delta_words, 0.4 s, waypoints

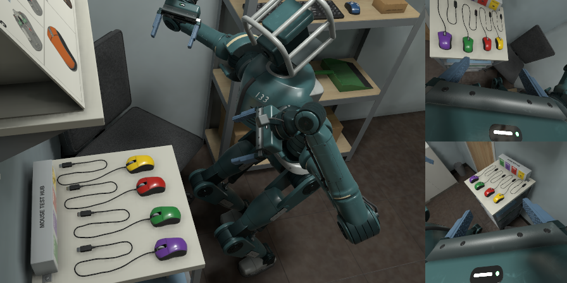R -53 712 1124, -25 57 -79, -96 -6 26, 110. L 144 752 742, -70 67 25, 1 -34 94, 110. Base. Camera 1051, 8 72 69, 99 -10 0

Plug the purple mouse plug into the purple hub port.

R right 0 L right 0 B523505441
